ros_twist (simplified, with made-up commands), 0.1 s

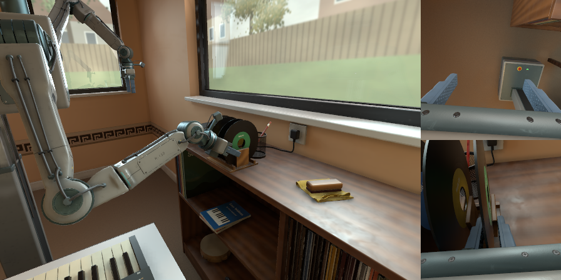R 630 -382 67, 85 0 -53, 0 -100 0, 21. L 451 380 269, 0 0 -100, 0 -100 0, 110. Camera 165 -982 355, 49 82 -30, 85 -53 -3

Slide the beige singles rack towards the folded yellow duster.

right_twist: {linear: {x: 0.005, y: -0.132, z: 0.000}, angular: {x: 0.00, y: 0.00, z: 0.00}}
right_gripper: {position: 0.000}
left_twist: {linear: {x: 0.000, y: -0.001, z: 0.000}, angular: {x: 0.00, y: 0.00, z: 0.00}}
left_gripper: {position: 0.110}
